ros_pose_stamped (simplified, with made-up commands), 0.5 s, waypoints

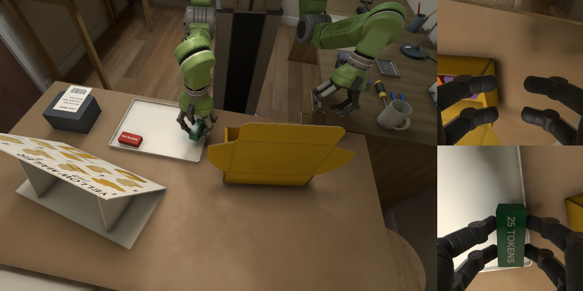R 459 -206 67, 0 0 -100, 34 94 0, 24, tips 18 -19 146, 18 22 146, -18 21 146, -18 -20 146. L 442 197 131, 25 -18 -95, 9 98 -17, 24, tips 18 20 130, 18 -20 130, -18 -19 130, -18 20 131. Base. Camera 920 -183 642, -56 6 -82, 3 100 6
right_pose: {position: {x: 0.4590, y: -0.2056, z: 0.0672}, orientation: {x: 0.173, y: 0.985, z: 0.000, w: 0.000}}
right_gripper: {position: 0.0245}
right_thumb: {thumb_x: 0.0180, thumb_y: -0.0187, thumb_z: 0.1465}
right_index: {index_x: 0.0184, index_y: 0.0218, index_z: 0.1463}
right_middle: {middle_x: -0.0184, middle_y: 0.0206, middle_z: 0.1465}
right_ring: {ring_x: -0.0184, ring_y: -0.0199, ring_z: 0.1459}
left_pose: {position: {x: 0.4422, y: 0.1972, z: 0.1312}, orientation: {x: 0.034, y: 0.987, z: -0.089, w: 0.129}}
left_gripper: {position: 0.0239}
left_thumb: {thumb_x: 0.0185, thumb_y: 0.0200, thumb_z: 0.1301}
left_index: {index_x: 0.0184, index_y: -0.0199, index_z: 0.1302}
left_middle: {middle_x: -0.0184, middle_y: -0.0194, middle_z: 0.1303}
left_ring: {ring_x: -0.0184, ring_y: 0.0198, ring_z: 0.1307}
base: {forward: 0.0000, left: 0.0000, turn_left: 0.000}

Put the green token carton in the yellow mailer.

right_pose: {position: {x: 0.4847, y: -0.1987, z: 0.0980}, orientation: {x: 0.121, y: 0.993, z: 0.000, w: -0.001}}
right_gripper: {position: 0.0097}
right_thumb: {thumb_x: 0.0180, thumb_y: -0.0043, thumb_z: 0.1410}
right_index: {index_x: 0.0184, index_y: 0.0016, index_z: 0.1389}
right_middle: {middle_x: -0.0184, middle_y: 0.0004, middle_z: 0.1389}
right_ring: {ring_x: -0.0184, ring_y: -0.0019, ring_z: 0.1389}
left_pose: {position: {x: 0.4423, y: 0.1971, z: 0.1311}, orientation: {x: 0.035, y: 0.987, z: -0.089, w: 0.129}}
left_gripper: {position: 0.0235}
left_thumb: {thumb_x: 0.0185, thumb_y: 0.0191, thumb_z: 0.1301}
left_index: {index_x: 0.0184, index_y: -0.0200, index_z: 0.1302}
left_middle: {middle_x: -0.0184, middle_y: -0.0184, middle_z: 0.1302}
left_ring: {ring_x: -0.0184, ring_y: 0.0205, ring_z: 0.1306}
base: {forward: 0.0002, left: -0.0001, turn_left: 0.000}
